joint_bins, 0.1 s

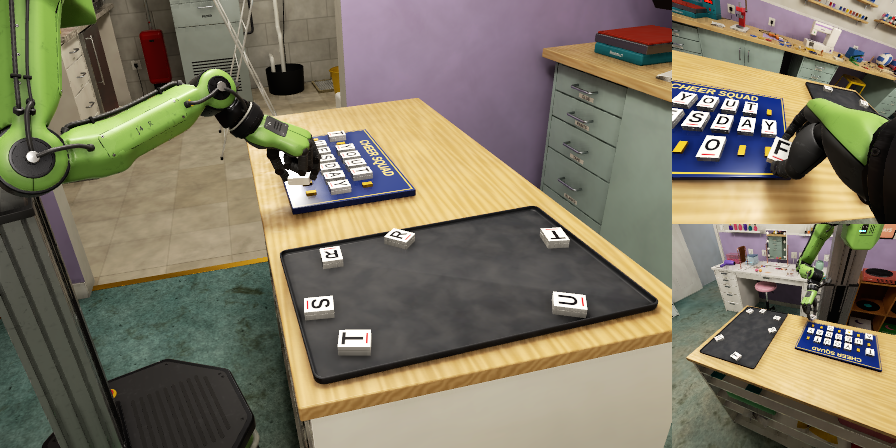R joints -23 24 128 -64 60, 385 -255 949, 22 22 -95, 80 -60 5, 22, tips 15 21 124, 15 72 125, 7 45 63, -10 43 56. Torso joints 849. Base. Camera 28 -1113 1344, 39 79 -48, 88 -48 -7

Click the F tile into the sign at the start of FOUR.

128 128 128 128 128 18 128 128 128 128 128 128 128 128 128 128 128 128 128 128 128 130
